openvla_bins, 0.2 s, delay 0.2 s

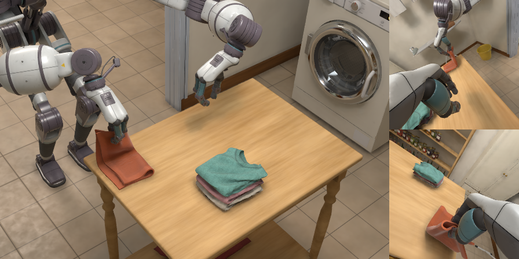R -244 22 1718, -4 76 65, 58 55 -60, 0, tips 23 42 154, 30 62 154, 10 61 155. L 47 -110 1836, -3 75 66, 79 -39 48, 20, tips 21 -38 153, 30 -79 154, 6 -79 154. Base. Camera 2073, 3 -75 -66

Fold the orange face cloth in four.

132 134 124 142 122 138 0 128 128 128 128 128 128 128 128 128 128 128 128 128 128 128 44 128 128 128 128 128 128 128 128 128 128 128 128
